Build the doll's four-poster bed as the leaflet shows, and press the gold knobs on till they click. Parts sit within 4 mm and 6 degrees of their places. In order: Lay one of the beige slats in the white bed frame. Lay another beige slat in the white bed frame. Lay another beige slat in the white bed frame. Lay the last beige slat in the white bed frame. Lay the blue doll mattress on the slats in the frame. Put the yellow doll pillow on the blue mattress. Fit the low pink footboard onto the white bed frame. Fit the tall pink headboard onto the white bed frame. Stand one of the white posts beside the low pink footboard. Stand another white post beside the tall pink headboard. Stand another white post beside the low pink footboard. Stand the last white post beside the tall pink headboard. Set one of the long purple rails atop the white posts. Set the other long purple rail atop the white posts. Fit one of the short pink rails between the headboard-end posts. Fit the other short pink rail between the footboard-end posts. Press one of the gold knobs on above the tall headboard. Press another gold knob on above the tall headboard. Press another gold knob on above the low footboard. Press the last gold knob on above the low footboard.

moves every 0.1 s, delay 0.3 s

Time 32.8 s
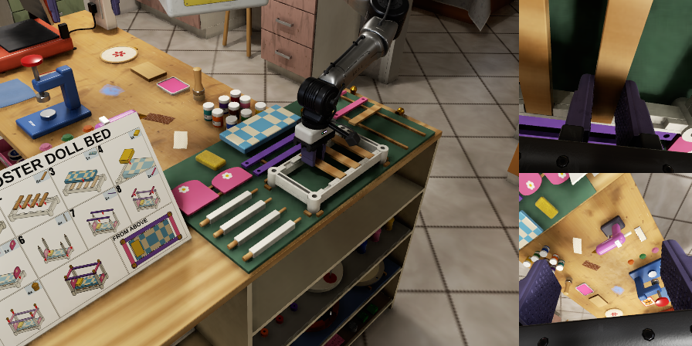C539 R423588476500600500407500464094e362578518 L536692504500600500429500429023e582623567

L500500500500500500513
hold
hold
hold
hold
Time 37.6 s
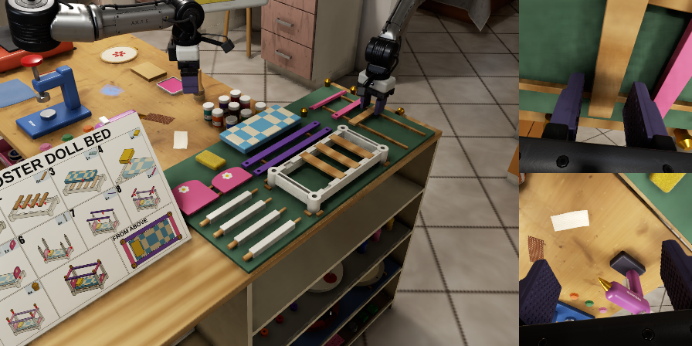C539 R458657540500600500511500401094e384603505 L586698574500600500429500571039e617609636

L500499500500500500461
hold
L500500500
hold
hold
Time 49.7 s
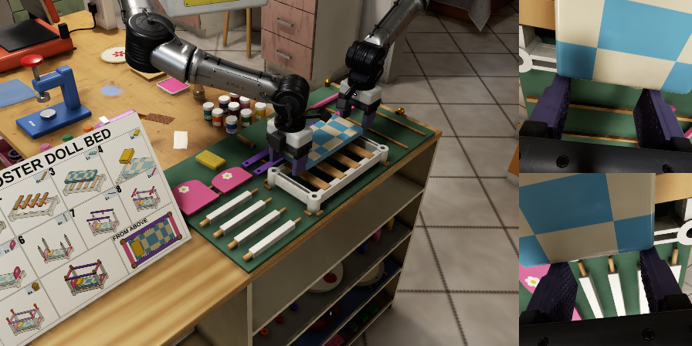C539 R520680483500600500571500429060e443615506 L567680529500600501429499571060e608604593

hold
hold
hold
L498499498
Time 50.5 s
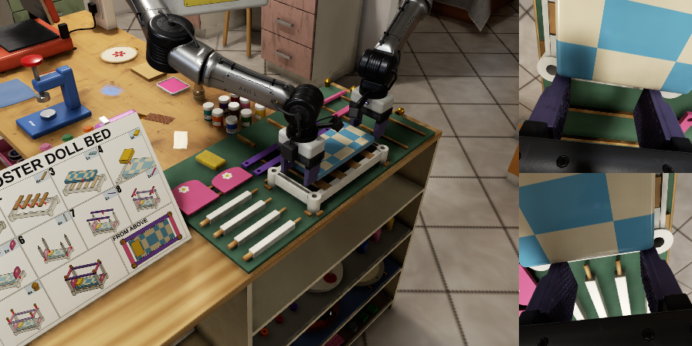C539 R525683478500600500570500429060e453617510 L572683524500600501429500571060e607606591

R503510503 L498509498
R503507503 L498506498
R503504503 L498503498
R501502502 L499501499
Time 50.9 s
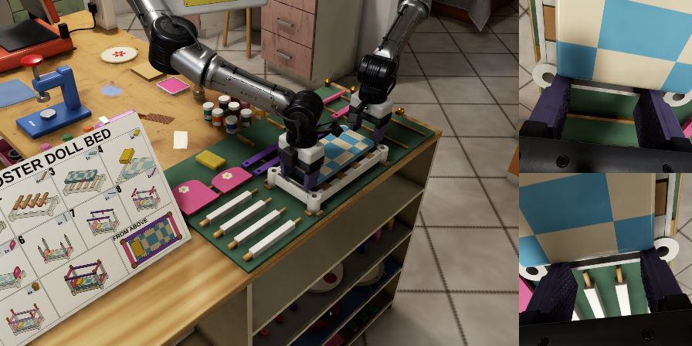C539 R525687478500600500570500429060e454618511 L572687524501600501429500571060e606607590

R500501500 L501500501
R498501498 L503500503
R496500497 L504500504
R497500497 L503500503
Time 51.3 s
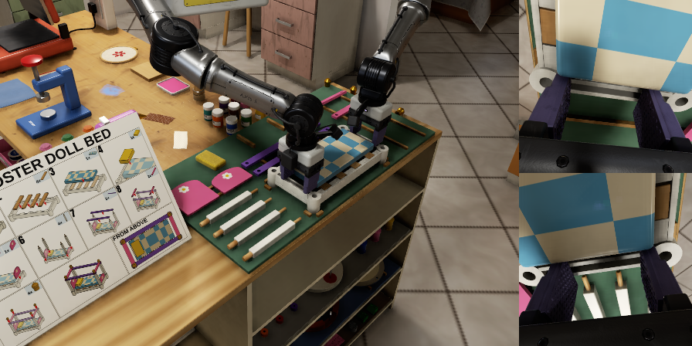C539 R525688478500600500570500429060e454619512 L572688524500600501429500571060e606609590

hold
hold
hold
R499486500 L498486500500501500500e501491500
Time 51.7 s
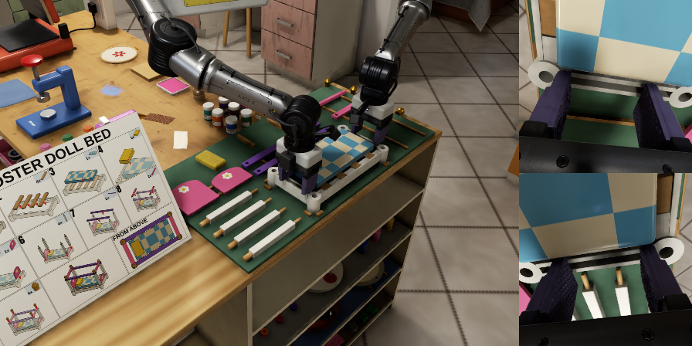C539 R524689477500600500571500429060e453620511 L573688526500600500429500571060e607608592

R495474501 L494474499500503500500e502483500
R482472504496501498500 L482477496500508500500
R468480509493502497500 L468491495500514500500
R455484513491502497500 L455499496500518500500
R452486515490502496500e439481485 L452501495500519500500
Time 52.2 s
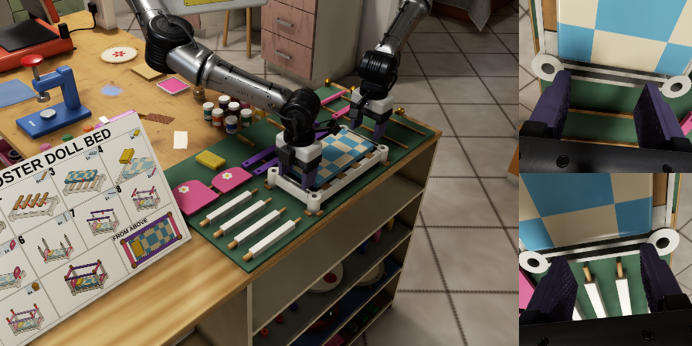C539 R524683477501600500571500429060e451616509 L572683526500600500431500572060e607605592

R453487516490502496500 L453501494500519500500
R453487515491502496500 L453501494500519500500
R452487515491502496500 L452502494500519501500e477500471
R451487515491502496500 L451502494500519501500e474500470
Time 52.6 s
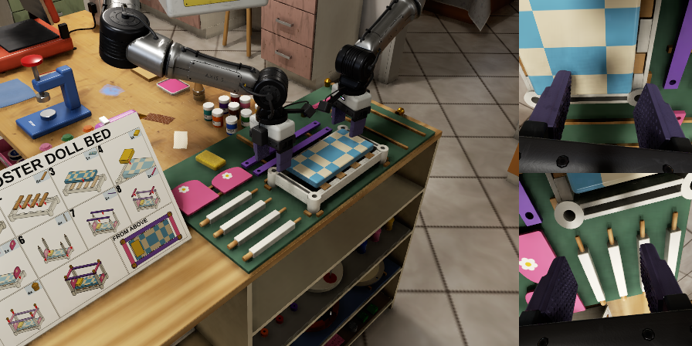C539 R508676482505599487568487428060e427609501 L556681524500600500449500586060e602605584

R452487514491502496500 L452501494500519500500
R452487514491502496500 L452501495500520500500
R452487515491501496500 L452501494500520500500
R453486515490501496500 L452502494500519500500
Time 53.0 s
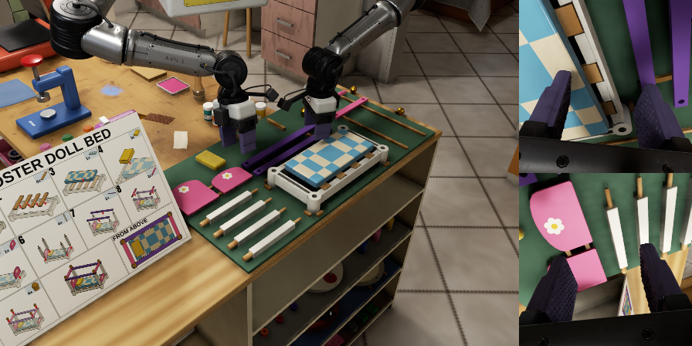C539 R488670488511596473565473429060e404604501 L536681521500600500475500597060e593605572

R453486515490502496500 L452501494500519500500
R453487515491502496500 L452501495500519500500e463502476
R453487515491502496500 L452501494500519500500e462502478
R454486514491502496500 L452501494500519500500e461503480
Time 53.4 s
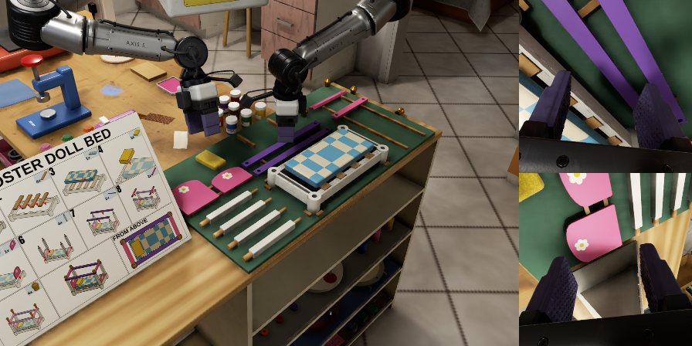C539 R468664494516590460561459433060e382602506 L516682518500600500503500600060e580608561

R461489512492501496500 L452501494500519501500e460504482
R471493508494501497500 L453502494500520501500
R484496504 L453501494500520500500
L454502494500519500500
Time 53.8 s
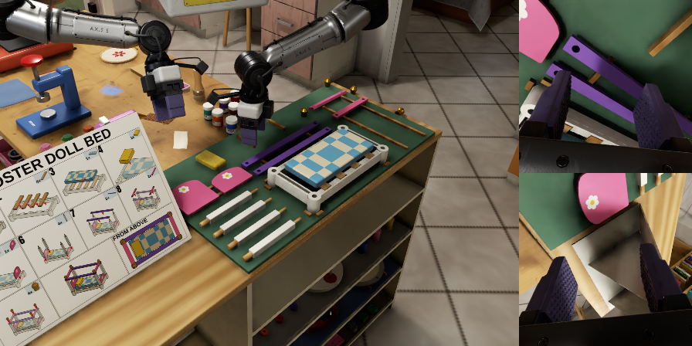C539 R448658501520583447556446437060e360601518 L496682516500600500531500595060e564609551

L466507496500515500500
R500500499 L482513498499510500500
L495512500
L499506500
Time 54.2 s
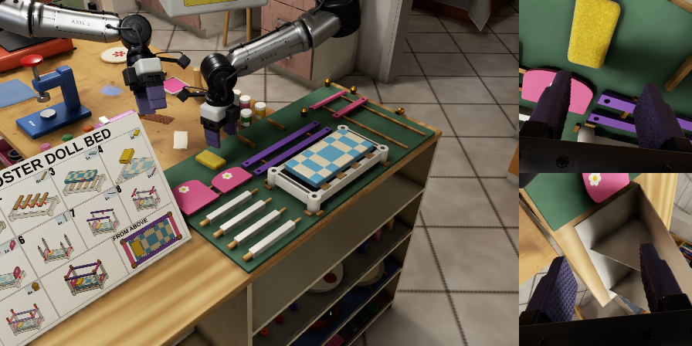C539 R440656503522579443554441440060e350601525 L476683513500600501557500582060e547611546

L500501499500500500500
hold
hold
hold
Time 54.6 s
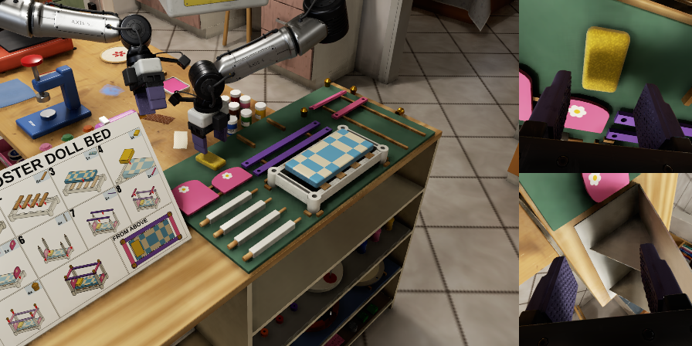C539 R440656503522579443554441440060e350601526 L471687513500600500564500577060e541614545

hold
L500512500
L499525500500499500500e494513502
L498530501e493517503
L498525501e494515503
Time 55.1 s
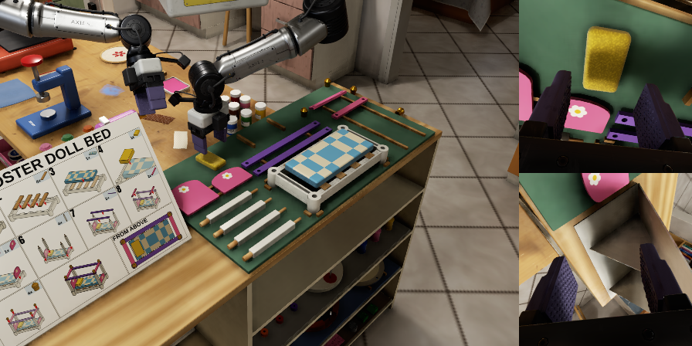C539 R440656503522579443554441440060e350601525 L471687513500600500564500577060e541614545

L499518501e495511502
L500511500e497505501
L500506500
hold
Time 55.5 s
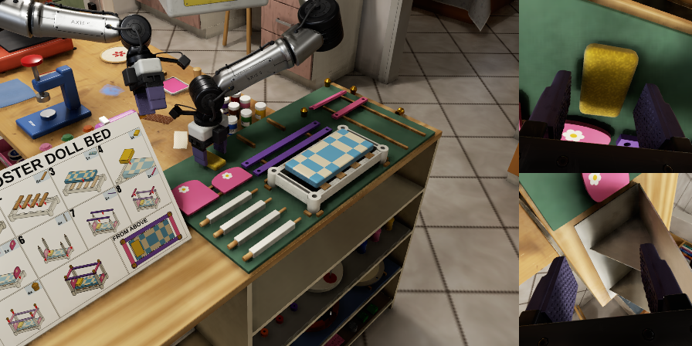C539 R440656503522579443554442440060e350601525 L471698513500600500563500578060e539621546

hold
L500500500500499500460
L500500500500499500460
L500500500500500500460
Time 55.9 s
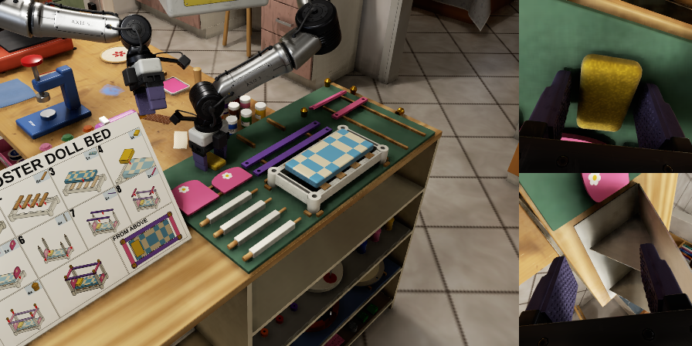C539 R440656503522579443554442440060e350601525 L470701513500600500563500577060e538622546

hold
hold
L500499500500500500460
L500500500500500500460
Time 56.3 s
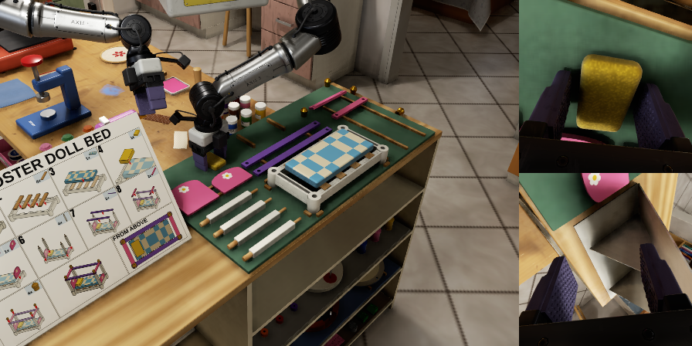C539 R440656503522579443554441440060e350601525 L470701513500600500563500578056e538622546

L500500500500500500490
L500500500500500500490
L500500500500500500490
hold
hold
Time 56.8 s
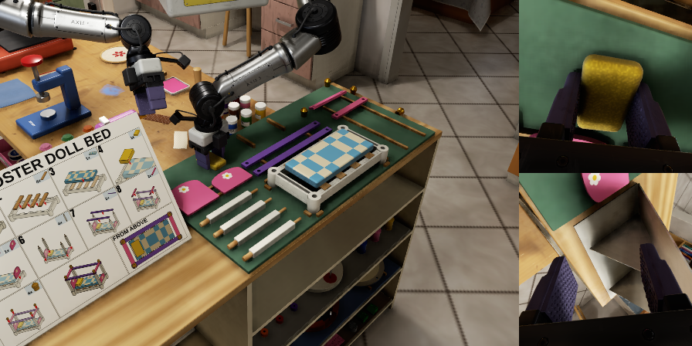C539 R440656503522579443554441440060e350601525 L470701513500600500563500578043e538622546

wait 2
L501486500
L504472498
L516464493500501500500
L529466488500502500500
L541475483500502500500
L547485481500502500500e532484506
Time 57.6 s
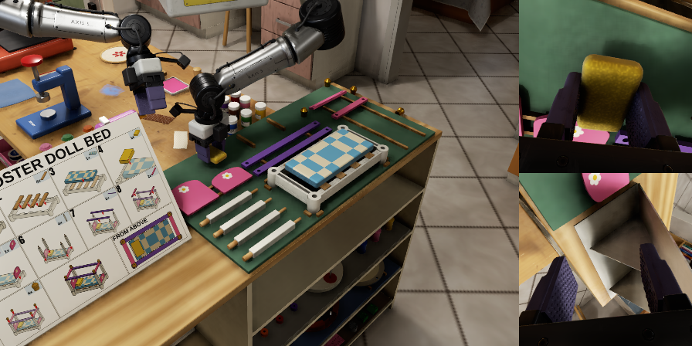C539 R440656503522579443554441440060e350601526 L472693513500600500563500578043e540619546

L549490480500502500500
L549490480500503500500
L549490480
L550490480500502500500
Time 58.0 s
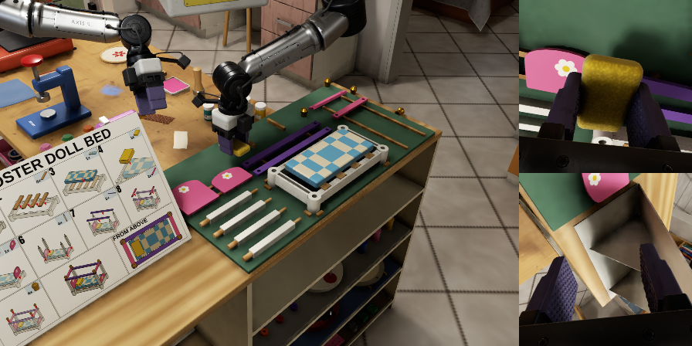C539 R440656503522579443554441440060e350601526 L489684506500600500565500576043e552611547

L550490480500502500500
L549490480500503500500
L549490480e516492507
L545492481500502500500
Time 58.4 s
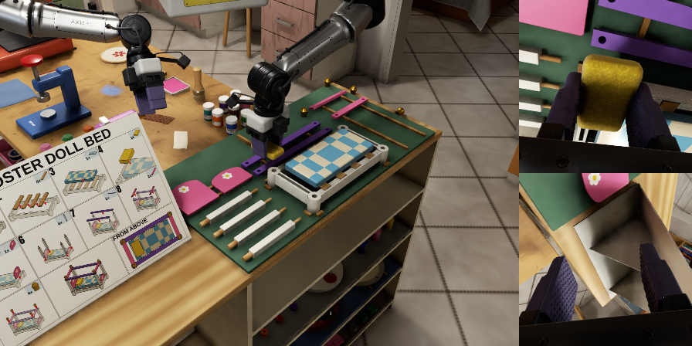C539 R440656503522579443554441440060e350601526 L510680497499600500568500573043e564608551

L532503487
L517514493500501499500
L505513498
hold
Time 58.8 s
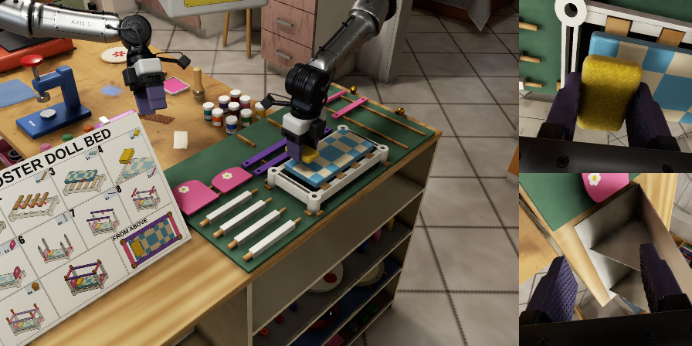C539 R440656503522579443554441440060e350601526 L529676489499600500570500571043e571606555

L500500500
hold
hold
hold
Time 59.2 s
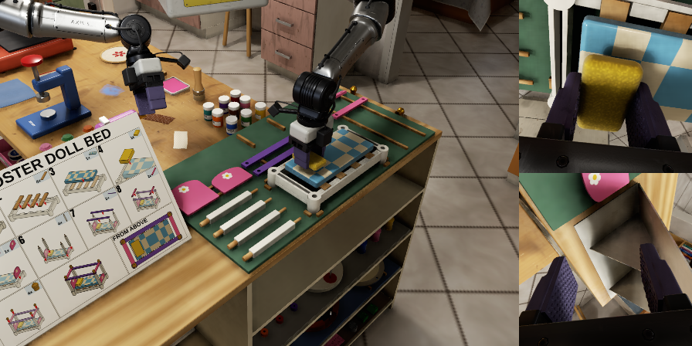C539 R440656503522579443554441440060e350601526 L532680488500600500571500571043e571608555

L500506500
L499510500
L499511501
L499508500
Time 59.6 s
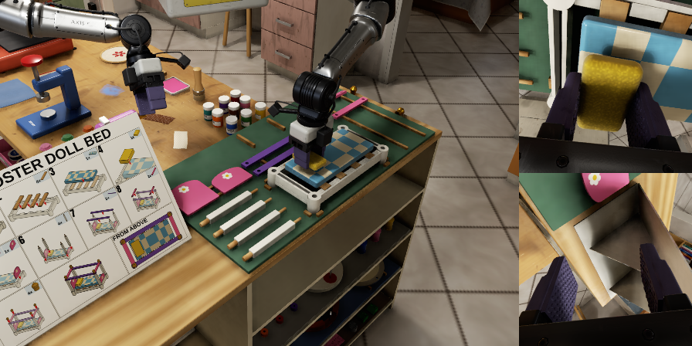C539 R440656503522579443554441440060e350601526 L532680488500600500571500571043e571608555

L500505500
L500503500
hold
hold
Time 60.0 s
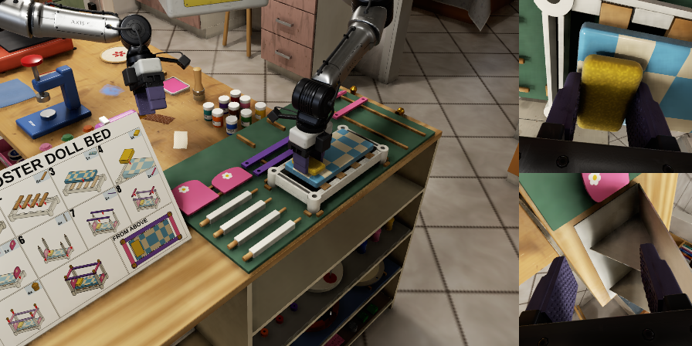C539 R440656503522579443554442440060e350601526 L531684488500600500571500571043e570611555

hold
L500500500500501501514
L500500500500501501513
L500500500500500500500
hold
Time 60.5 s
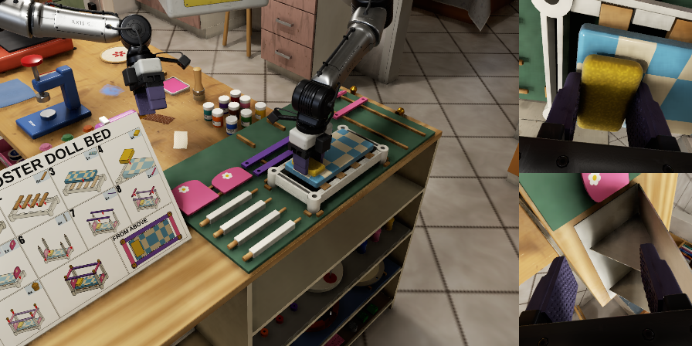C539 R440656503522579443554441440060e350601526 L531685489500600500571500571043e570611555

hold
hold
hold
hold
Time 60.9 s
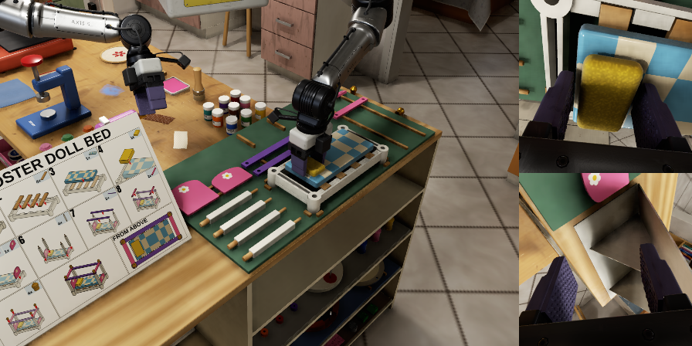C539 R440656503522579443554441440060e350601526 L531685489500600500571500570056e570611555

L500489500500499500500
L500480500500497501500
L500480499500491502500
L500487500501486503500e504492502
L499490501502483504500e503494501
L499491500502482504500
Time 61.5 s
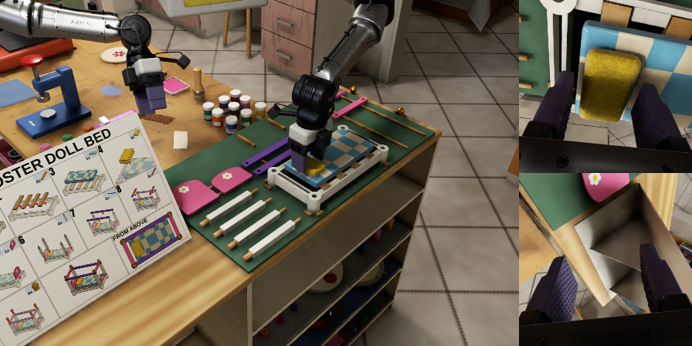C539 R440656503522579443554442440060e350601526 L531681488499600500570501572056e571609555

L499491500502482504500
L499490500502484503500
L500492500502487503500
L500495500502490502500
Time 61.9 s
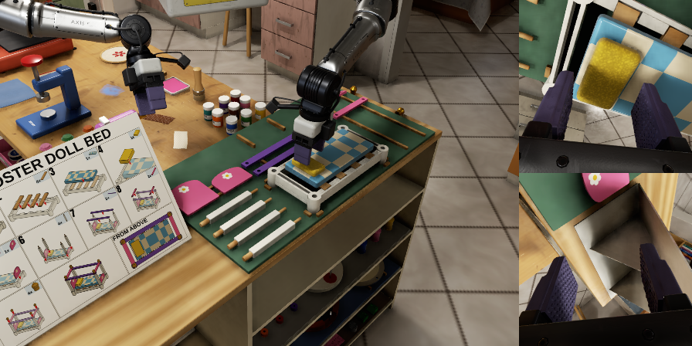C539 R440656503522579443554442440060e350601525 L531676488494600501552502586056e573607556

L500498501
hold
L500500500500500500500
hold
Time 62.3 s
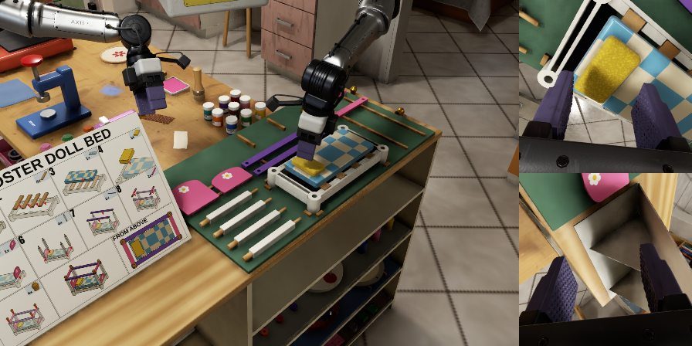C539 R440656503522579443554441440060e350601525 L531672488490599502533501594056e574606557

hold
hold
B501498505
B504491520
B507482537
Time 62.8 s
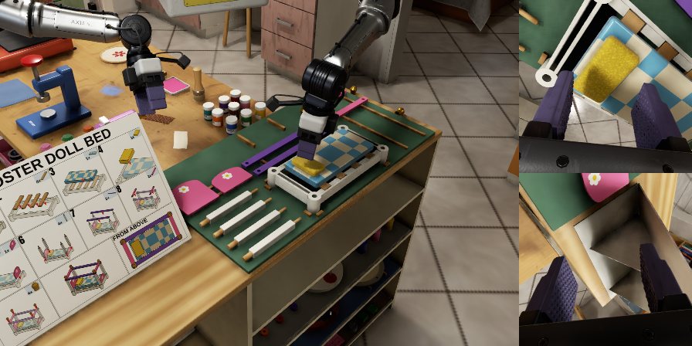C539 R440656503522579443554441440060e350601525 L531672489489599503532501595056e574606557

B509477546
B508479542
B505487527
hold
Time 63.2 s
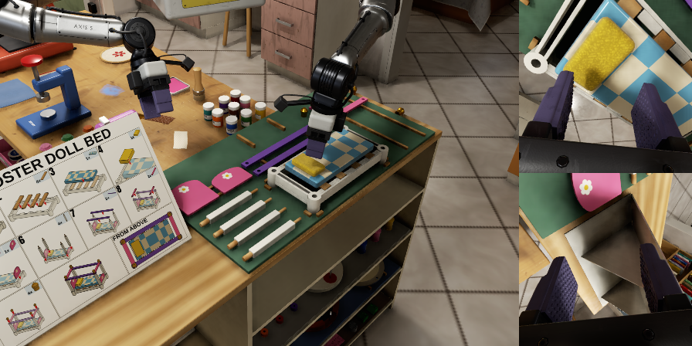C539 R445656498526579445558441444060e353601517 L537672490489599502525501597056e575606560

hold
L500500501
hold
hold
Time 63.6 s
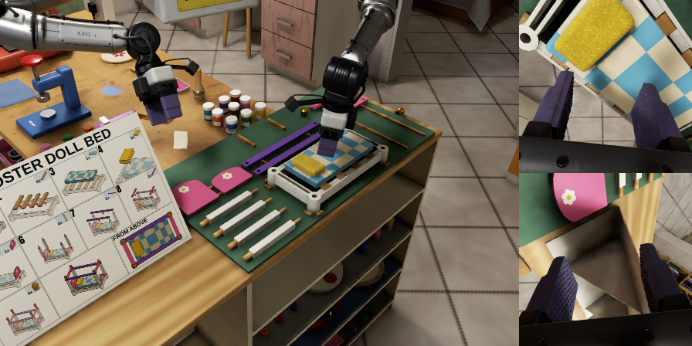C539 R450656493529579446562442448060e358601503 L542672491489599501519501598056e575606565

hold
hold
R509508503497502498480 L490502500501495501460
R520518505494504497500 L479504499502490502460
R530527508492505495500 L469505499502486503460
